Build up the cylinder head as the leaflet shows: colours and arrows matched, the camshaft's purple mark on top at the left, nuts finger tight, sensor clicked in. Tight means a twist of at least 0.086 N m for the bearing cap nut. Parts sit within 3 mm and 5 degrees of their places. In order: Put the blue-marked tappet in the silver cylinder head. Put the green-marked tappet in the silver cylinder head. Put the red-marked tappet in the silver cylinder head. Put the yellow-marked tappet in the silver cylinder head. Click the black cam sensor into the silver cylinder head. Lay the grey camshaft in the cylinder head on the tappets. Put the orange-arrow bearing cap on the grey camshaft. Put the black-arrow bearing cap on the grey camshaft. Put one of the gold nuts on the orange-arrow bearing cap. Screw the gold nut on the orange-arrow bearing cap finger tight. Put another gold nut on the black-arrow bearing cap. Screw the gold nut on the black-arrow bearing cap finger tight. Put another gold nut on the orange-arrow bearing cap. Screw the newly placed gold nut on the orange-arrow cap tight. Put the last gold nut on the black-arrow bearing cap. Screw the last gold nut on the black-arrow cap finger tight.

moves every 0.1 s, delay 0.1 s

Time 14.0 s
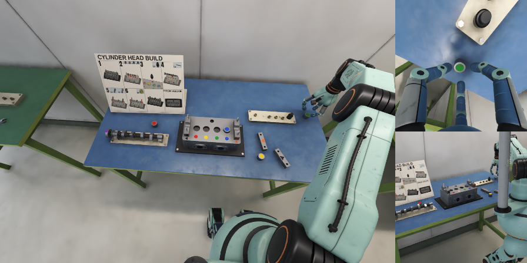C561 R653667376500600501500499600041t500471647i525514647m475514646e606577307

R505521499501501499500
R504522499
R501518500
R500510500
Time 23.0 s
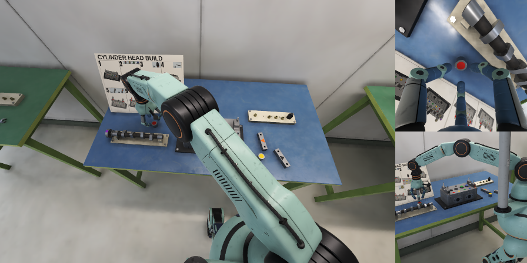C561 R445667361500600500401500486041t500471646i525514647m475515646e500574302

R501522500
R500517500
R500510500
hold
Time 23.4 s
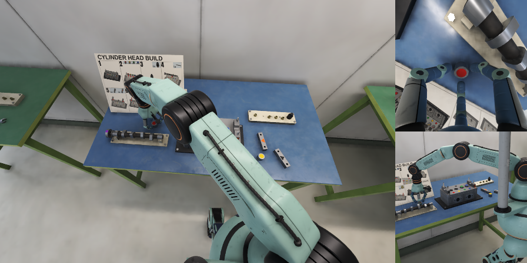C561 R446675361500600500401500486041t500471646i525514647m475515646e499578302

hold
hold
Rt500504500i496498500m504498500
hold
Rt500504500i496498500m504498500
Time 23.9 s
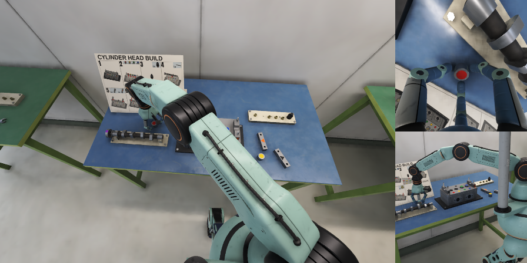C561 R446676361500600500401500486038t500473646i523513647m477514647e499579303

Rt500504500i496497500m504497500
Rt500504500i496497500m504497500
Rt500504500i496497500m504497500
Rt500502500i499500500m502499500
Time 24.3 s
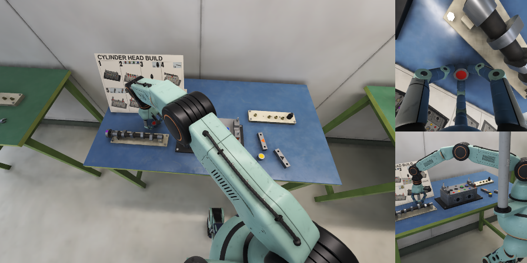C561 R446676361500600500401500486028t500478646i519511647m481511647e499578303

Rt500502499i495498498m504498498
Rt500505498i491495496m508495496
Rt500508496i488493494m511494494
R502493499
R506481498500501500500i490494495
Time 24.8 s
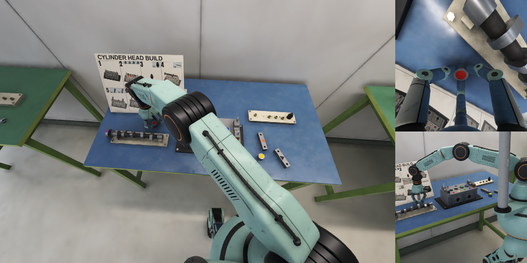C561 R446676361500600500401500486025t500479646i518510646m482510646e499579303

R514469496500502500500
R523464493500503500500t500507497m510495496
R529461491500503500500
R532461489499503499500
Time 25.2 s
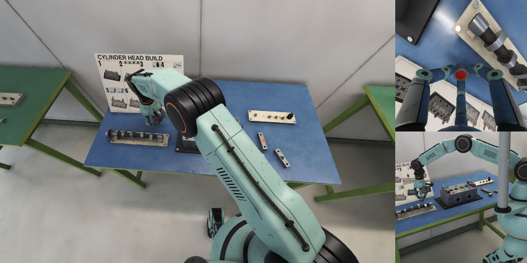C561 R453663359499600501401499489025t500479646i518510646m482510646e506559300

R534462489499503499500
R536463489499504500500
R537464488499504500500
R537467488499503499500
